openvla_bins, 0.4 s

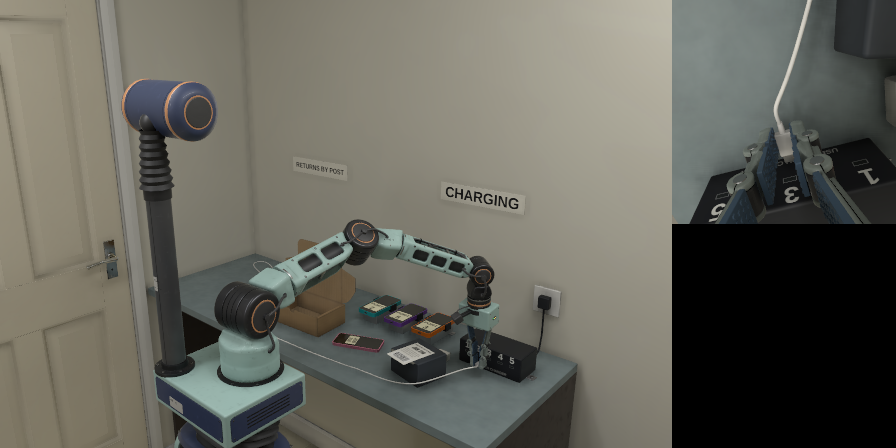R 406 387 1749, 8 93 36, -73 -20 65, 15. Base. Camera 938, -1 -96 -29

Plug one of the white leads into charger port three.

139 126 132 128 128 128 0 128 128 128
